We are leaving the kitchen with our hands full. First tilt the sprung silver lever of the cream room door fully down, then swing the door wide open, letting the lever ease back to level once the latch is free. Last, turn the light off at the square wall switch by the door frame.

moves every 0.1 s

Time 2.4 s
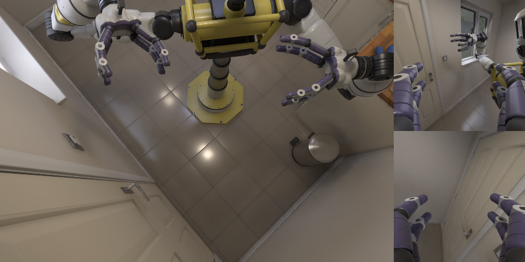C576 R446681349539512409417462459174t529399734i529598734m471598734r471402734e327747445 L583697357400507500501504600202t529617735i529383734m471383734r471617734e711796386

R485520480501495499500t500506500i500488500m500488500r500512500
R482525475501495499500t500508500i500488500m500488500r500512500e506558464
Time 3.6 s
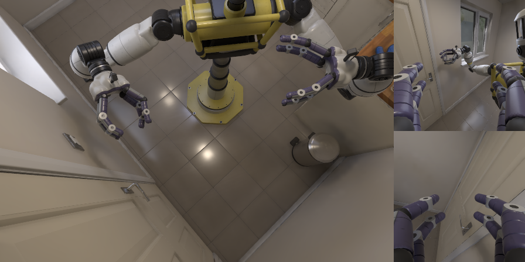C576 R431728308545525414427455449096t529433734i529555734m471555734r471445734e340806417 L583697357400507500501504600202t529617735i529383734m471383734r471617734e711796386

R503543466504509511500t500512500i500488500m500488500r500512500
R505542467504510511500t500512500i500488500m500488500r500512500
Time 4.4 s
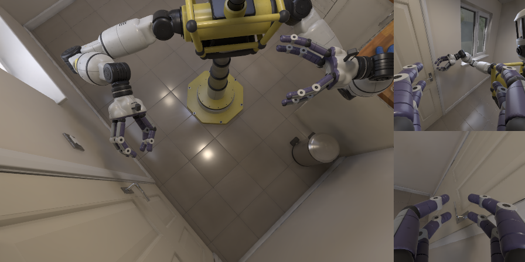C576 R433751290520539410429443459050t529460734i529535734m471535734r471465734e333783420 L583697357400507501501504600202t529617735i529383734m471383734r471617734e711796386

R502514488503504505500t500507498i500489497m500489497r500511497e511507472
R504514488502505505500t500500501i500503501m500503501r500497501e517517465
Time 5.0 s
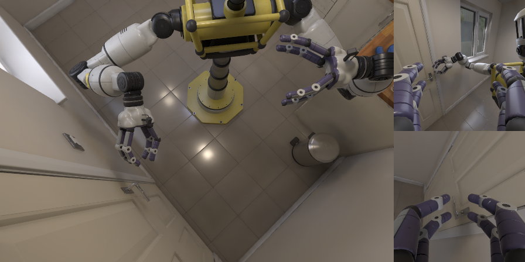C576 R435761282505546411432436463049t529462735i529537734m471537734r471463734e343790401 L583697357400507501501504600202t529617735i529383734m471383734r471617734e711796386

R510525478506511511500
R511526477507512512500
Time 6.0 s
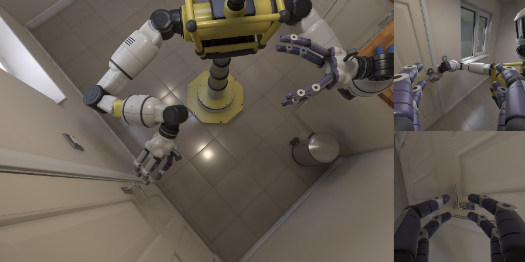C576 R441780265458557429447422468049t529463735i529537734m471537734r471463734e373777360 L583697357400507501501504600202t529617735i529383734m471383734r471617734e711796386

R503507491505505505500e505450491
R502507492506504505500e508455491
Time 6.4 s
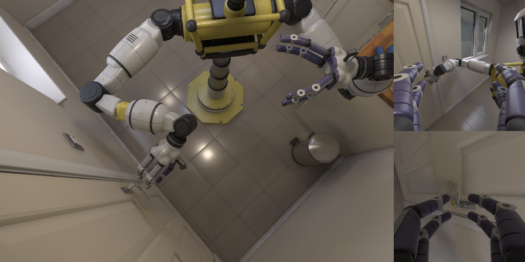C576 R442784261445556438453418467049t529463735i529537734m471537734r471463734e378758355 L583697357400507501501504600202t529617735i529383734m471383734r471617734e711796386

R503508489508506507500e524451488
R502507490507505506500e522464490
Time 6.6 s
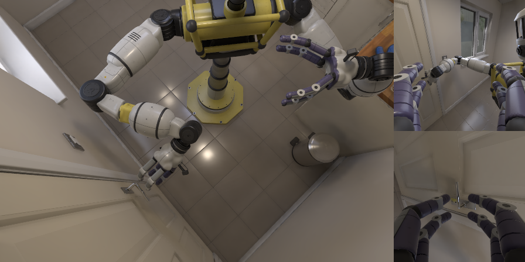C576 R442786259439556444457417465049t529463735i529537734m471537734r471463734e383748352 L583697357400507501501504600202t529617735i529383734m471383734r471617734e711796386

R501505492506503503500e514480494
R500504495504501500500e508490497
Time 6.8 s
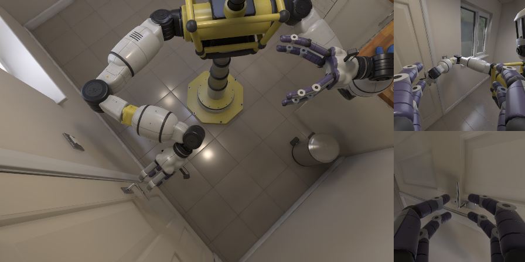C576 R442787258436556448458417463049t529463735i529537734m471537734r471463734e388743350 L583697357400507501501504600202t529617735i529383734m471383734r471617734e711796386

R500504495503500499500e504493499
R501502496e502495500
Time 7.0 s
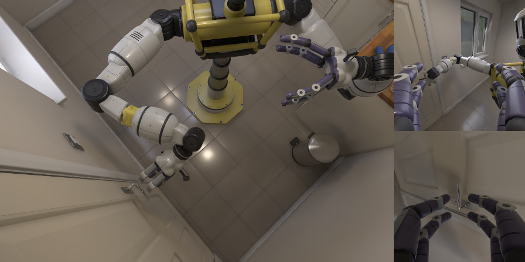C576 R442788257436557449457418462049t529463735i529537734m471537734r471463734e389741350 L583697357400507501501504600202t529617735i529383734m471383734r471617734e711796386

hold
R500500500
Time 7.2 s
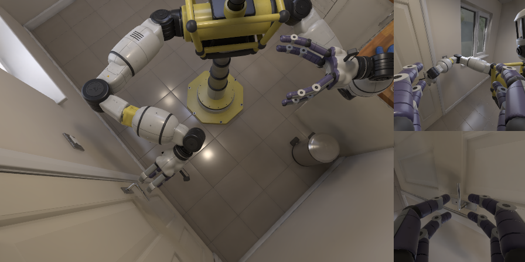C576 R442788256436557449457418462049t529463735i529537734m471537734r471463734e389741350 L583697357400507500501504600202t529617735i529383734m471383734r471617734e711796386

hold
R500501500500500500500
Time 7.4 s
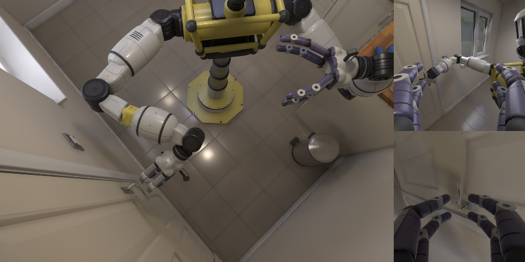C576 R442788256437558449457418462049t529463735i529537734m471537734r471463734e389741350 L583697357400507500501504600202t529617735i529383734m471383734r471617734e711796386

hold
Rt500503500i500498500m500498500r500502500
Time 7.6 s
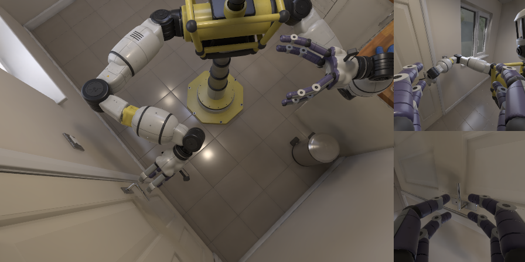C576 R442788256436558449457418462049t529463735i529537734m471537734r471463734e389741350 L583697357400507500501504600202t529617735i529383734m471383734r471617734e711796386

R496504496t500506500i500495500m500495500r500505500e500495501
R491509491e496491504
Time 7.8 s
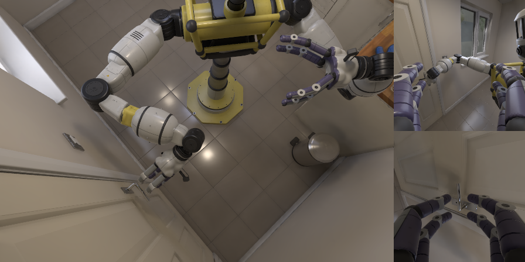C576 R441789255436557449457418462042t529467735i529534734m471534734r471466734e389740350 L583697357400507500501504600202t529617735i529383734m471383734r471617734e711796386

R486514486t500505500i500495500m500495500r500505500e497485505
R483518483500499500500t500505500i500495500m500495500r500504500e496481507
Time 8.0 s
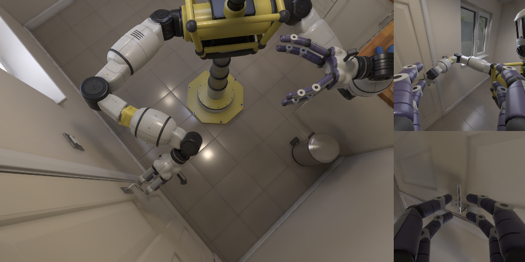C576 R437793252436557449458418462037t529470735i529532734m471532734r471468734e388737351 L583697357400507500501504600202t529617735i529383734m471383734r471617734e711796386

R482518483t500505500r500504500e496482507
R483516485t500505500i500495500m500495500r500504500e494491506
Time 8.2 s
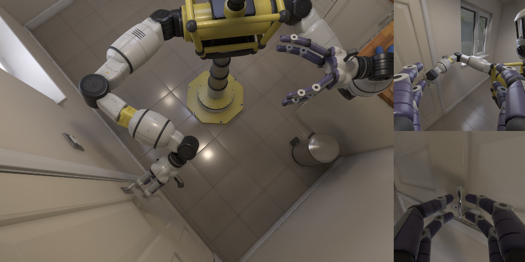C576 R434796248435556449458417462030t529473735i529529734m471529734r471471734e388733352 L583697357400507500501504600202t529617735i529383734m471383734r471617734e711796386

R486511489t500505500i500496500m500496500r500504500e494499504
R490508493t500505500i500495500m500495500r500504500
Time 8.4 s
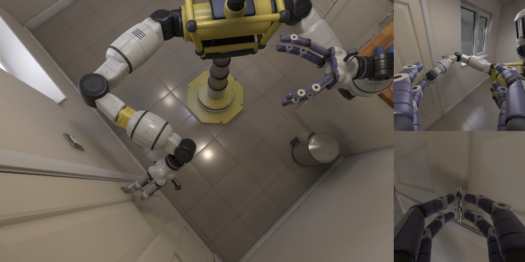C576 R431799246436557449458418462024t529476735i529526734m471526734r471473734e388733352 L583697357400507500501504600202t529617735i529383734m471383734r471617734e711796386

R495504496t500505500i500495500m500495500r500504500
Rt500505500i500495500m500496500r500504500
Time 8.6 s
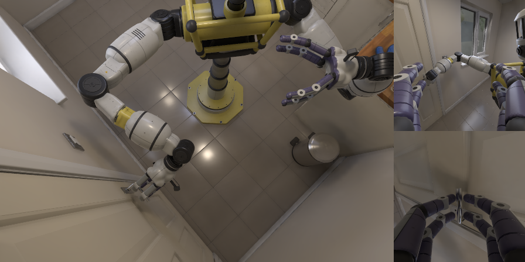C576 R430799246436557449458418461020t529479735i529524734m471524734r471475734e387734353 L583697357400507500501504600202t529617735i529383734m471383734r471617734e711796386

R500500500t500505500i500495500m500495500r500504500
Rt500501500i500495500m500495500r500504500
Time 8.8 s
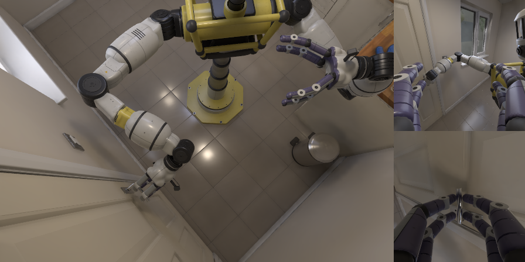C576 R430799246436557448458418461014t529481735i529520734m471521734r471478734e386734353 L583697357400507500501504600202t529617735i529383734m471383734r471617734e711796386

Rt500499499i500495500m500495500r500504500
Ri500501500m500495500r500504500
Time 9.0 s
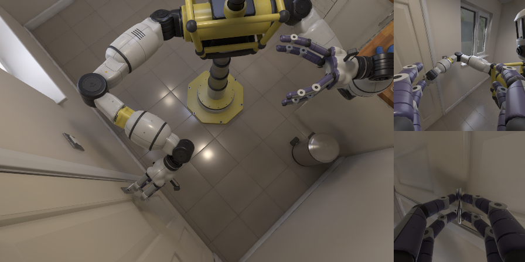C576 R430799246436557448458418461014t529479735i529519735m471518735r471480735e386734353 L583697357400507500501504600202t529617735i529383734m471383734r471617734e711796386

Ri500501500m500501500r500505500
Rt500506499i500493498m500494498r500506498
Rt500512496i500483494m500485494r500514494
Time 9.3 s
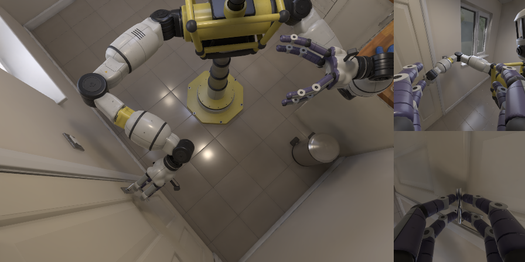C576 R430799246436557448458418461014t529480734i529519735m471519735r471481735e386734353 L583697357400507500501504600202t529617735i529383734m471383734r471617734e711796386

Rt500517493i500475489m500476489r500522489
Ri500476489m500476489r500523489
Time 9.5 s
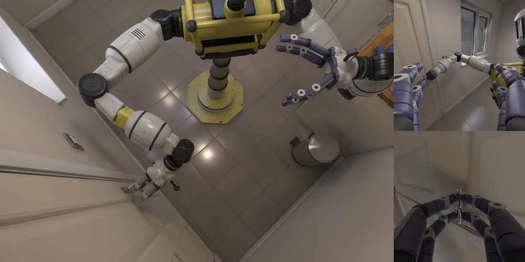C576 R430799246436557448458418461010t529482734i529518734m471517734r471482734e386734353 L583697357400507500501504600202t529617735i529383734m471383734r471617734e711796386

R500502500503500503500t500516493r500522490
R501505499507501507500
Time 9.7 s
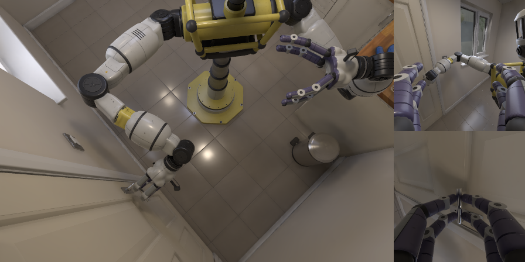C576 R430800245435557450460418459010t530482734i529517734m471517734r471482734e387734353 L583697357400507500501504600202t529617735i529383734m471383734r471617734e711796386

R501509499511501511500
R501510499514500513500
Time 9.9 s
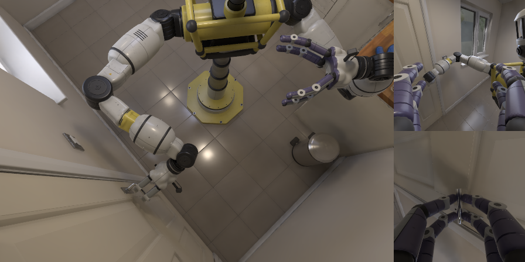C576 R430802245430556455467419452010t529482734i529517734m471517734r471482734e392733350 L583697357400507500501504600202t529617735i529383734m471383734r471617734e711796386

R501511500515500513500
R500511500514501513500e536489486
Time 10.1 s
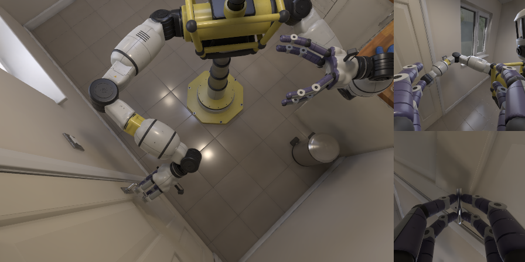C576 R430804246425554461474422443010t529482734i529517734m471517734r471482734e398733346 L583697357400507501501504600202t529617735i529383734m471383734r471617734e711796386

R500511501514500514500e536486488
R499511502515500514500e535495487
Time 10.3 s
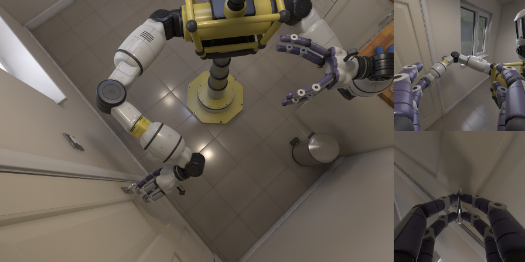C576 R430806246421550465481425437010t529482734i529518734m471517734r471482734e406730344 L583697357400507501501504600202t529617735i529383734m471383734r471617734e711796386

R498511502514501512500e529504488
R498510502514501512500
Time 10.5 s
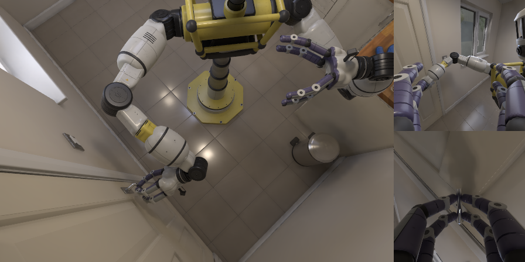C576 R429808247415545472488433427010t530482734i529517734m471517734r471482734e413730341 L583697357400507501501504600202t529617735i529383734m471383734r471617734e711796386

R498509503512500511500
R498508503509500509500
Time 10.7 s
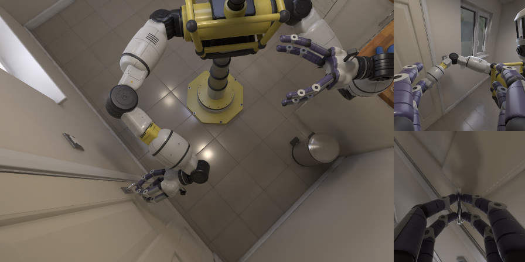C576 R429809247412540475494438422010t530483734i529518734m471517734r471482734e418732339 L583697357400507501501504600202t529617735i529383734m471383734r471617734e711796386

R498505502506500506500
hold
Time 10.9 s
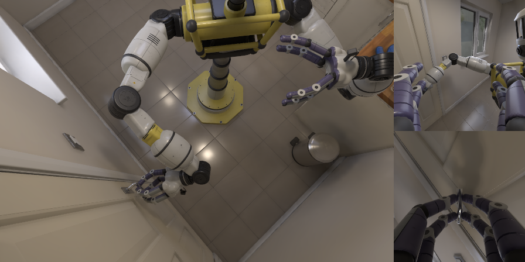C576 R429810248411538477496441420010t530485733i529520734m471517734r471482734e420733338 L583697357400507500501504600202t529617735i529383734m471383734r471617734e711796386

hold
hold
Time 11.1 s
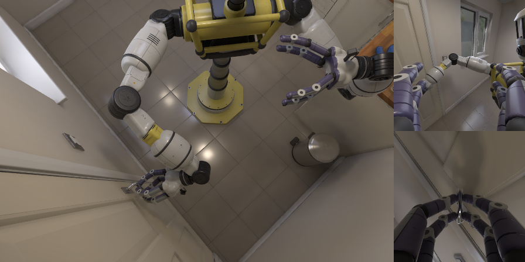C576 R428810248411538476495440420010t530485733i529520734m471517734r471482734e420733338 L583697357400507500501504600202t529617735i529383734m471383734r471617734e711796386

R502503504 Lt500492500i500509500m500509500r500491500
R506503507501502501500 Lt500488500i500512500m500512500r500488500
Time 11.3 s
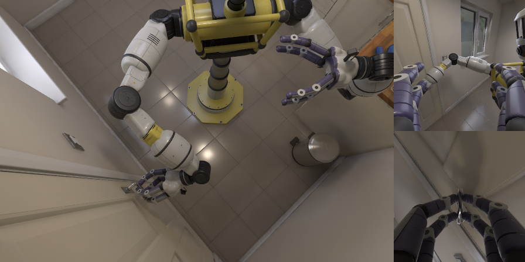C576 R429810248411538476495440420010t530485733i529520734m471517734r471482734e420732338 L583697357400507500501504600198t529612735i529389735m471389735r471611735e711796386

R512502510501503500500 Lt500489500i500511500m500511500r500489500
R517502513501504500500e515501496 Lt500492500i500511500m500511500r500489500
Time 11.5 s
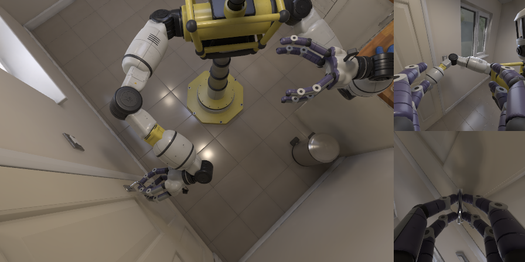C576 R431810250410539478494440420010t530485733i529520734m471517734r471482734e422733338 L583697357400507500501504600185t529605735i529395735m471395735r471605735e711796386

R523502516499505499500e524493496 Lt500494500i500511500m500511500r500489500
R528501519498507499500e530486498 Lt500495500i500511500m500511500r500489500
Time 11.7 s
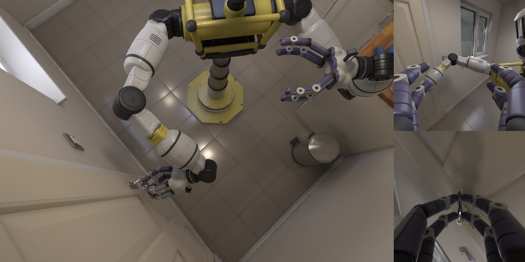C576 R437810254410539481490439421010t530484733i529520734m471518734r471483733e426731337 L583697357400507501501504600171t529600735i529404735m471404735r471596735e711796386

R535499521496508496500e534483498 Lt500494500i500511500m500511500r500489500
R540496521494508494500t500512495i500473489r500520491e531483500 Lt500493500i500511500m500511500r500489500
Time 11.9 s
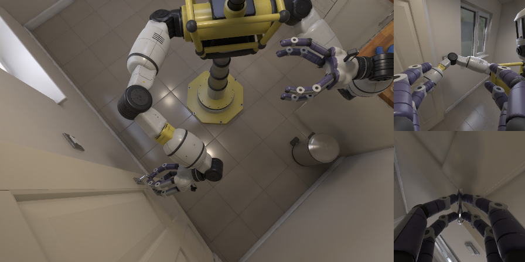C576 R443809257410540484486437423010t529484733i529519734m471518734r471483733e433728336 L583697357400507501501504600164t529598735i529408735m471408735r471592735e711796386

R544494520491509492500e530484501 Lt500492500i500511500m500511500r500489500
R546493520488510491500e529484502 Lt500492500i500511500m500511500r500489500
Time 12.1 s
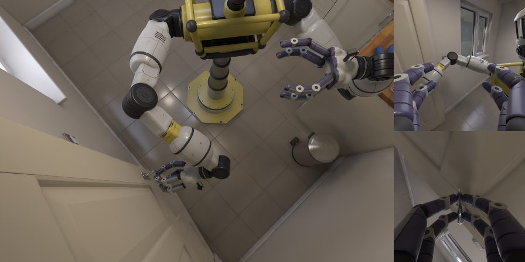C576 R454808262411544486477432431010t529484733i529519734m471517734r471483733e439724337 L583697357400507501501504600149t529591735i529417735m471417735r471583735e711796386

R547492519487510491500e528486502 Lt500491500i500511500m500511500r500489500
R547492518487509492500e528488502 Lt500491500i500505500m500505500r500495500
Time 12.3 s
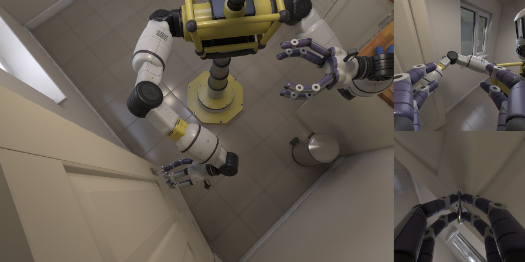C576 R462807265413547487470428438010t529484733i529519734m471517734r471483733e445721337 L583697357400507501501504600139t529587735i529422735m471422735r471578735e711796386

R545493515488509493500e532485505 Lt500491500i500505500m500505500r500495500
R544493514488509493500e537479508 Lt500491500
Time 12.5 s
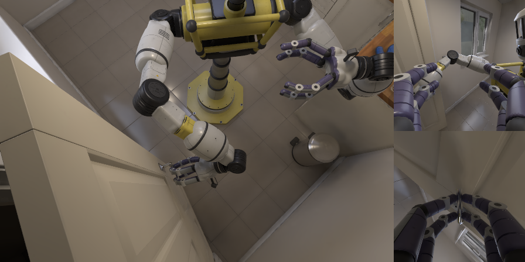C576 R474805270415551488461423449010t529483733i529518734m471517734r471483733e452718338 L583697357400507501501504600129t529580735i529425735m471425735r471575735e711796386

R543493512489508494500e538479510 Lt500501500i500503500m500503500r500497500
R542493511489507494500e536483509 Lt500493500i500516499m500516499r500484499
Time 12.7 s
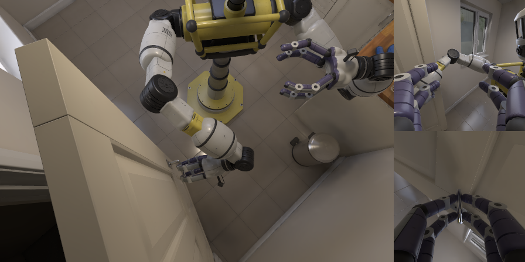C576 R483803272416553488456421459010t529483733i529518734m471517734r471483733e461713340 L583697357400507501501504600126t529579735i529427735m471427735r471573735e711796386

R539494509491507495500e529494506 Lt500496500i500501500m500501500r500499500
R536495508492507496500e526500503 Lt500497500i500501500m500501500r500499500
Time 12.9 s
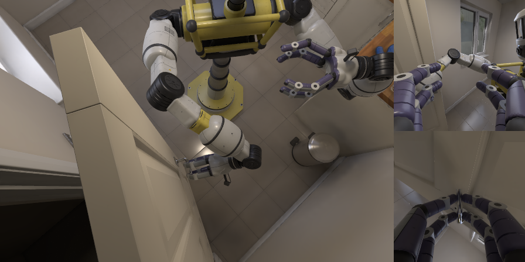C576 R492802274417555489451420467010t529483733i529518734m471517734r471482734e468711341 L583697357400507501501504600115t529573735i529433735m471433735r471567735e711796386

R533496506493506497500 Lt500499499i500492500m500492500r500508500
R531497505493505498500 Lt500499500i500496500m500496500r500504500
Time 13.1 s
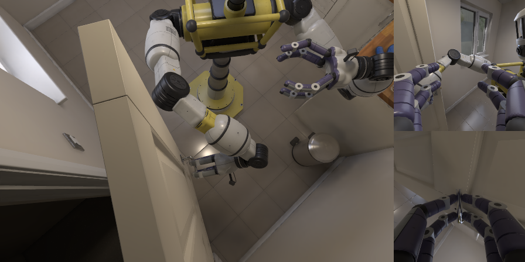C576 R499801276418556490448419473010t529483733i529518734m471517734r471482734e473712342 L583697357400507501501504600119t529573734i529429734m471429734r471571734e711796386

R529498504495505499500 Lt500499500
R527498503496504499500
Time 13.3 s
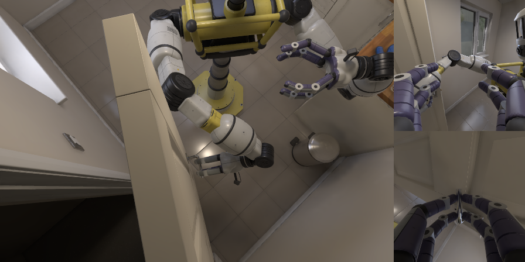C576 R505801277418556491446418478010t529483733i529518734m471517734r471482734e478713342 L583697357400507500501504600120t529573735i529428735m471428735r471572735e711796386

R524498503496504499500
R521498502496503499500
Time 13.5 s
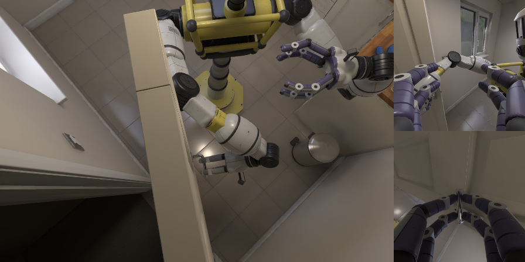C576 R510800278418557492445418482010t529483733i529518734m471517734r471482734e482714343 L583697357400507501501504600120t529573735i529428735m471428735r471572735e711796386

R517499501497503500500e520503505
R515499501498502500500e519500506
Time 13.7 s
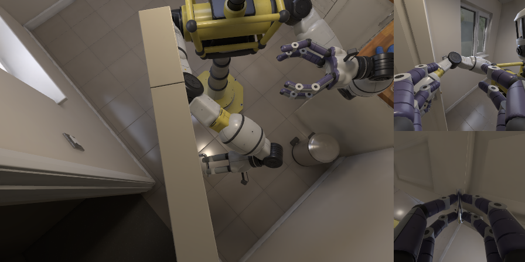C576 R513800278418557492445418484010t529483733i529518734m471517734r471482734e487715344 L583697357400507500501504600120t529573735i529428735m471428735r471572735e711796386

R513499500498502500500e516501505
R511499500498501500500e512500504
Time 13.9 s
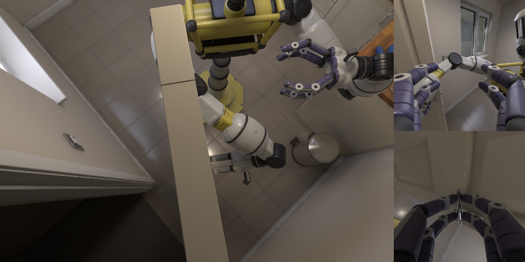C576 R516800278418557493444418487010t529483733i529518734m471517734r471482734e490716345 L583697357400507501501504600120t529573735i529428735m471428735r471572735e711796386

R507499500498501500500e509500503
R505499499i500474488
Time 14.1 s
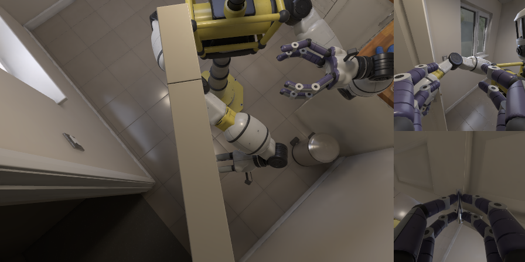C576 R518800278418557493444418488010t529483733i529518734m471517734r471482734e493716345 L583697357400507500501504600120t529573735i529428735m471428735r471572735e711796386

R503500499499501499500
hold
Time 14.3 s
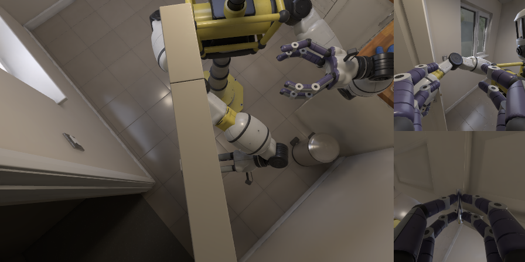C576 R519800278418557493444418489010t529483733i529518734m471517734r471482734e493716346 L583697357400507500501504600120t529573735i529428735m471428735r471572735e711796386

R500500499500500500500
hold
Rt500511496i500480491m500482493r500515494 Lt500494500i500506500m500506500r500494500
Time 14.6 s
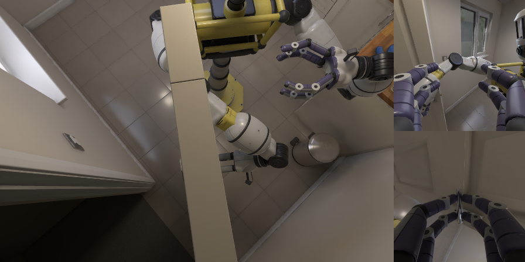C576 R519800278418557493444418489010t529483733i529518734m471517734r471482734e493716346 L583697357400507500501504600120t529573735i529428735m471428735r471572735e711796386

R500500499500500501500t500504499i500493498m500494498r500505499 Lt500488500i500512500m500512500r500488500
Rt500499500i500501500m500501500r500499500 Lt500488500i500512500m500512500r500488500
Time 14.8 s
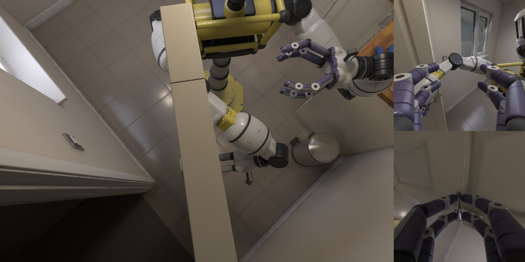C576 R519800278418557493444418489010t529483734i529518734m471517734r471482734e494716346 L583697357400507500501504600114t529570735i529430735m471430735r471570735e711796386

R500501499500500502500t500497500i500503500m500503500r500497500 Lt500499500i500501500m500501500r500499500
R500500499t500495499i500505499m500505499r500495499e506499503 Lt500493499i500510499m500510499r500490499
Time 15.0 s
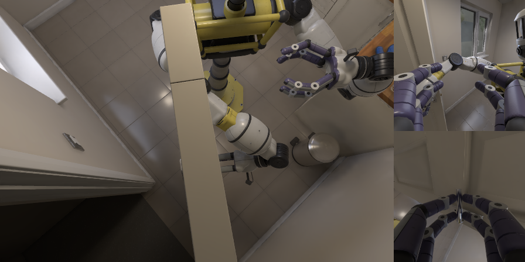C576 R519800278417556493445417489014t529480734i529520735m471519734r471480734e494716346 L583697357400507500501504600098t529562735i529438735m471438735r471562735e711796386

R506497500t500483500i500517500m500518500r500484500e512496506 Lt500496500i500504500m500504500r500496500
R513491503499499500500t500485501i500516500e515493508 Lt500492499i500512499m500512499r500488499
